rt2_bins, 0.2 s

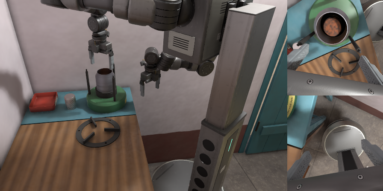R 311 44 96, 0 0 -100, 0 -100 0, 110. L 468 245 265, 1 0 -100, -96 -26 -1, 110. Base. Camera -421 845 756, 59 -60 -54, -71 -71 2

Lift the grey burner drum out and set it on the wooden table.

0 128 128 128 128 128 128 0 143 109 122 128 128 128 0 128 128 128
